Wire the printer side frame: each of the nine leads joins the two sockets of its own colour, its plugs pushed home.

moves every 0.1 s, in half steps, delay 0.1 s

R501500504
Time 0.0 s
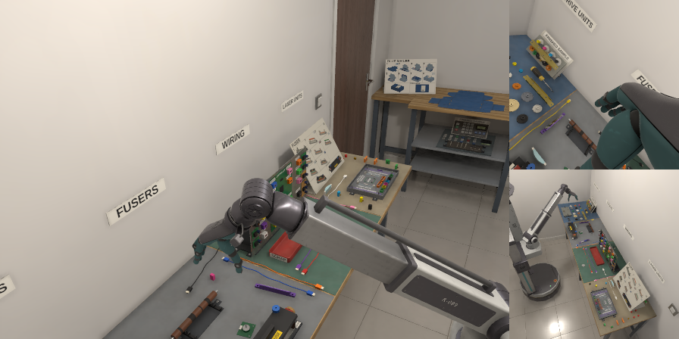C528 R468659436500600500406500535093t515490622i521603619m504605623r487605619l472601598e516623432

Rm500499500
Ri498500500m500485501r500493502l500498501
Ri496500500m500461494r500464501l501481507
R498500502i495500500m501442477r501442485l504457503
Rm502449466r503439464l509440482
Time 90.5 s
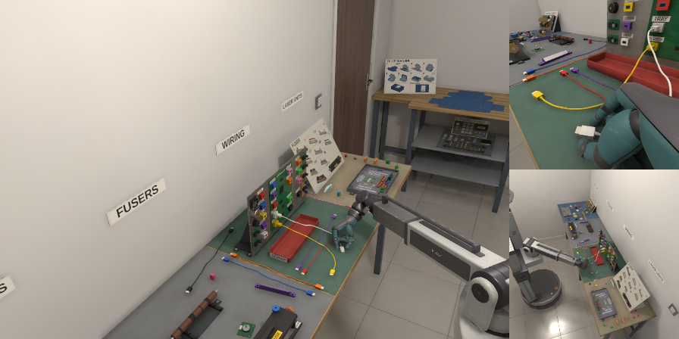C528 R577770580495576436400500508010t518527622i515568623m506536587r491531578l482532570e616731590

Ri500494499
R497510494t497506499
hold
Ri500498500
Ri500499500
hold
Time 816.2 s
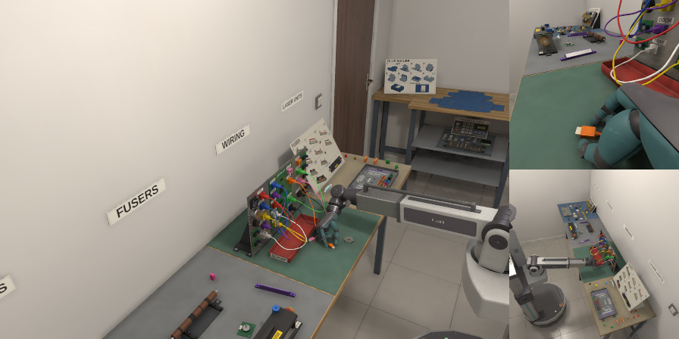C528 R566770586519578440405500470011t517527622i515569623m506536587r491531579l482532570e601731611

Rt498504500i500497500
Rt498504500
Ri501495499
Rt498505500i501495499
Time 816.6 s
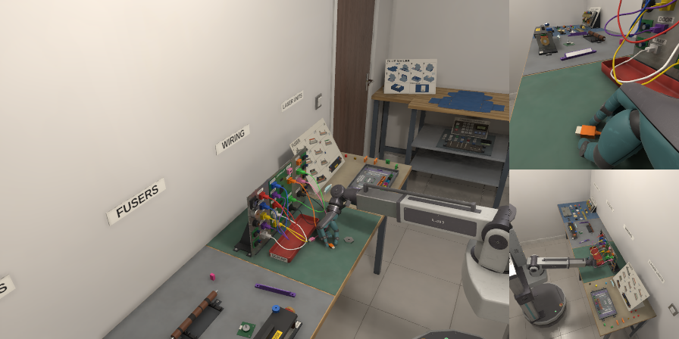C528 R566770586519578440405501470008t517528622i515566623m506536587r491531579l482532570e601730611

hold
Ri499502500
Rt497505500
Ri499503501
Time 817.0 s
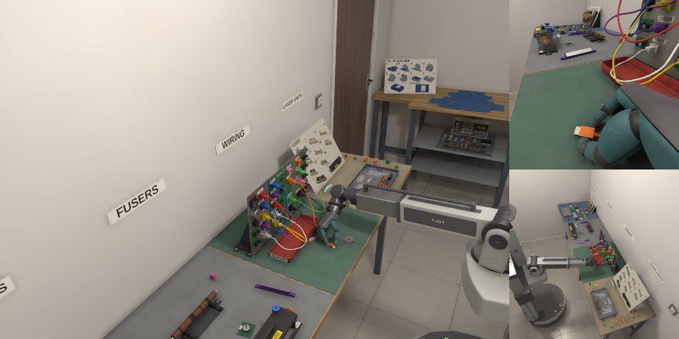C528 R566770586520578440405501470005t518529622i516562622m506536587r491531579l482532570e601730611

Rt497506500i499503501
Rt497506499i500502500
Rt497507499i500499500
Ri500499500
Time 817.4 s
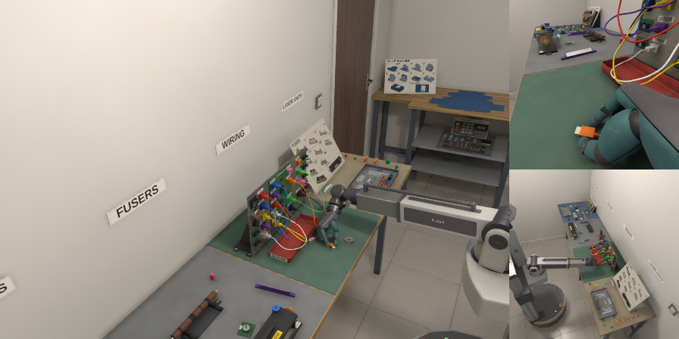C528 R566770586520578440405501470005t518530623i516564622m506536587r491531579l482532570e601730611

Ri500501500
Rt496506500i500499500
Rt496501499
Rt497507497i501493498m500499499r500500498l500500499
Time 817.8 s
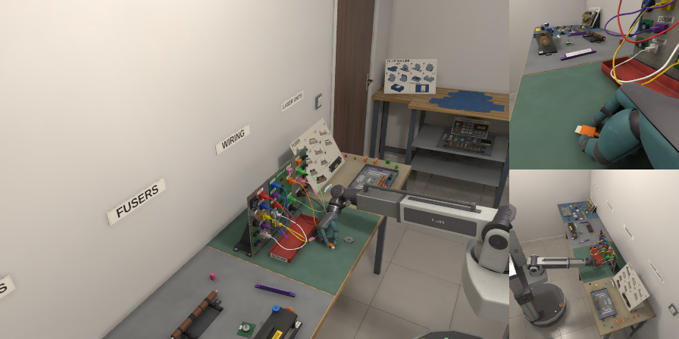C528 R566770586519578440405500470001t519533623i516563622m506536587r491531579l482532570e601731611

Rt498513495i502486497m500498496r501499496l501499497
Rt499518493i503483495l501499496
Rt499516494m501498496r500499496l502499496
Rt499516494m501498496r500499496l501500496
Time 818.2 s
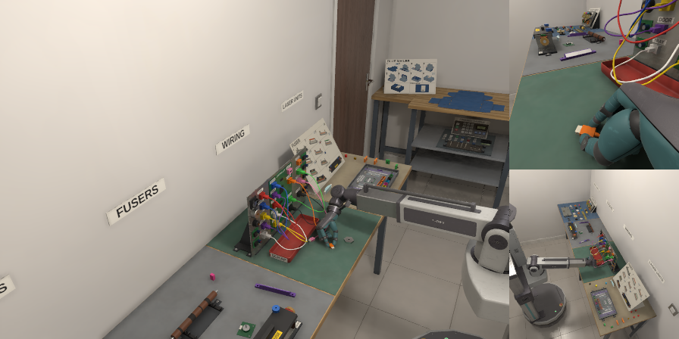C528 R566771585519578440404500470000t519535621i516561622m506535583r492530576l483531566e601731611

Ri502484495m500498496r500499496l501500496
R501498494m500499496r500499496l501499496
R503484491m500499496r500499496l501500496
R504466489m500499496r500499496
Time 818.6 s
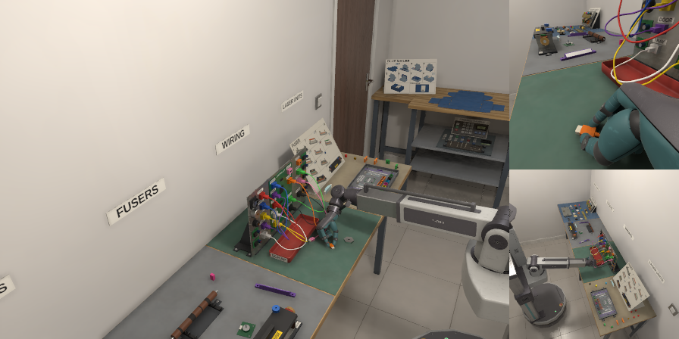C528 R566770585519578440405500470000t518535621i516561622m507533578r492529571l484530561e601730610

R504458491t500511496i502489497m500499496r500499496l500500498
R503466493t499507498i501494498m500499496r500499496l500500498
R499478496m500500497l500500499
R500490498t500507498m500501498r500500497
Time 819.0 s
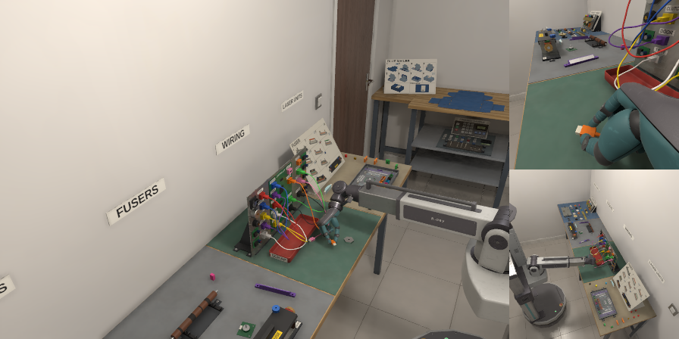C528 R567762583519578440405500470000t517535622i516561622m507532574r492528567l484531558e602723608

Ri501493499r500501498l500500501
hold
hold
hold
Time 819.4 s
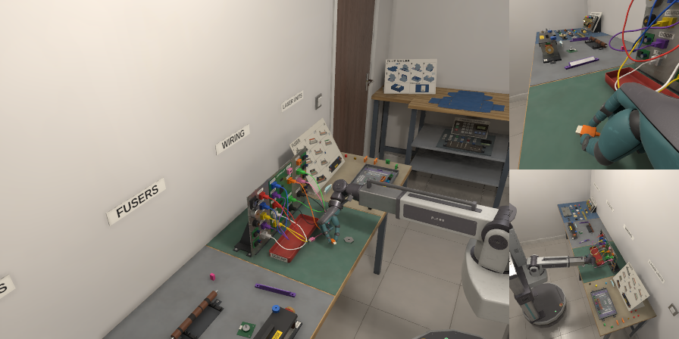C528 R567762583519578440405500470000t517535622i516561622m507533572r492529566l483531558e602723608

R501486506500510500500t501508497i501492498r500501498
R502470512500520500500t501509497m500500499
R505456515500528500500i501491498r500500497
R505450515498532500500t501509497m500500498l501500500
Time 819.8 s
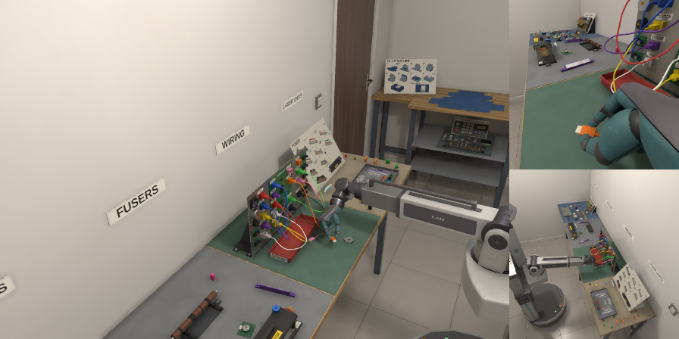C528 R567757584513578438402500480000t517535622i516561622m507533572r492529566l483531558e608718607

R505446515498534500500
R505446517500536500500
R507446517500536500500t501510497i501491498
R507448515498536500500t501512496i502489497
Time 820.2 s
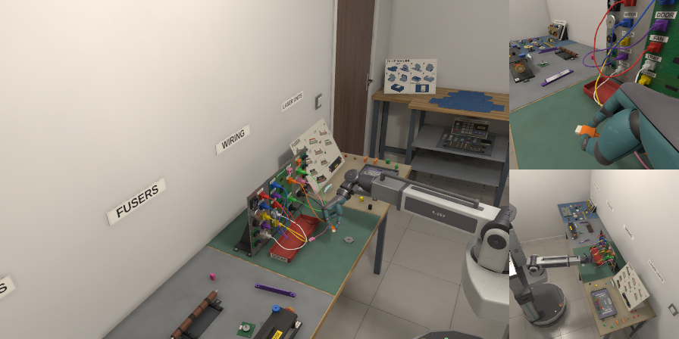C528 R568745588496577437400500506000t518534622i516561622m507533570r492529565l484531557e617708603

R503450518498536502500t501515495i502487497
R502454522500536502500t501517494i502485496
R500456524500536500500t501514495i502486496
R500458524498536500500t501516494i502485496
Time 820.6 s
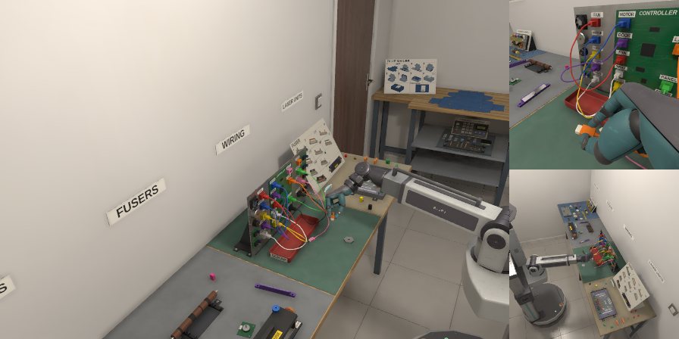C528 R568736591481577439404500530000t518535622i516560622m507533570r492529565l484531557e623702599

R499462527500536500500t501518492i503483495
R497466529500536500500t501520491i503481494
R495468531500534500500i503482494
R496470533500534500500t501521491
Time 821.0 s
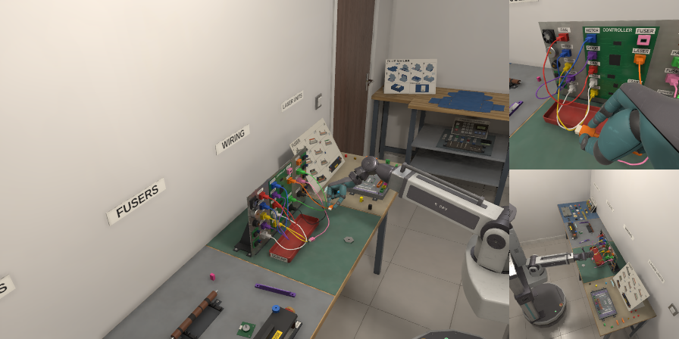C528 R568727597465577446416500554000t519534622i516559622m507533570r492529565l484531557e628695595

R494474536500536500500
R493478538500536500500
R491482538500536500500
R489484539500536500500
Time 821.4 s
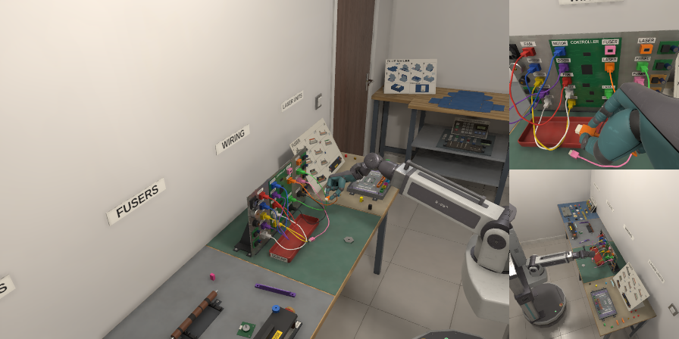C528 R566721605452577457433500574000t519535622i516560622m507533570r492529565l484531557e629690592

R489486539502536500500
R489486541502536500500
R489486541500536500500
R487486541500536500500
